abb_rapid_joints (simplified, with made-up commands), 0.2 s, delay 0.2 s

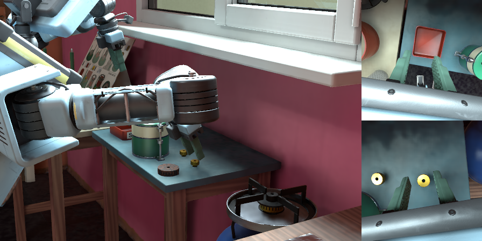R joints 140 51 -105 121 -111 75 79, 550 -224 781, 43 -3 -90, -9 -100 -1, 40. L joints 141 38 -74 101 93 -103 -127, 554 175 969, 27 -5 -96, -17 -99 0, 38. Torso joints 235. Base. Camera -342 -1289 1255, 60 76 -26, 79 -62 1
T_ROB_R: MoveAbsJ [139.5,50.6,-105.1,120.8,-111.3,74.7,79.3], v10, fine, tool0;
T_ROB_R: g_MoveTo 40.2;
T_ROB_L: MoveAbsJ [141.0,38.0,-73.5,100.7,92.6,-102.9,-126.6], v10, fine, tool0;
T_ROB_L: g_MoveTo 37.6;
Set_torso [235.2];
Set_base [0.0,0.0,0.0];

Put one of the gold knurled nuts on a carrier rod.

T_ROB_R: MoveAbsJ [139.3,50.4,-107.6,121.2,-113.3,72.8,80.9], v60, fine, tool0;
T_ROB_L: MoveAbsJ [141.4,37.9,-73.3,100.5,92.8,-103.2,-126.6], v10, fine, tool0;
Set_torso [232.2];
